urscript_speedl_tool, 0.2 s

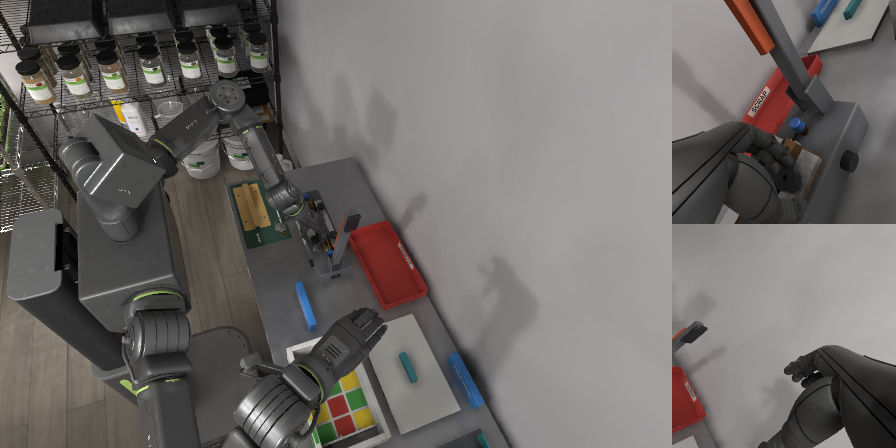R 65 634 245, 33 87 38, 57 -50 65, 81, tips 13 -10 103, 18 89 104, 3 90 105, -11 90 102, -24 88 86. L 2 1044 713, -2 100 1, -100 -2 9, 30, tips 12 -18 104, 20 -61 105, 5 -60 105, -8 -34 52, -18 -33 47. Base. Camera 1978, 5 80 59, 100 -7 0

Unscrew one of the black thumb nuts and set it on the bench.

speedl(in_tool([0.000, 0.001, 0.001, 0.00, 0.00, 0.00]), a=5) # right
rq_move(0) # right
set_thumb([0.000, 0.000, 0.000]) # right
set_index([0.000, 0.000, 0.000]) # right
set_middle([0.000, 0.000, 0.000]) # right
set_ring([0.000, 0.000, 0.000]) # right
set_little([0.000, 0.000, 0.000]) # right
speedl(in_tool([-0.001, 0.002, -0.001, 0.02, 0.01, 1.32]), a=5) # left
rq_move(157) # left
set_thumb([0.000, 0.000, 0.000]) # left
set_index([0.000, 0.000, 0.000]) # left
set_middle([0.000, 0.000, 0.000]) # left
set_ring([0.000, -0.005, 0.001]) # left
set_little([0.000, 0.000, 0.000]) # left
set_base([0.000, 0.000, 0.00])
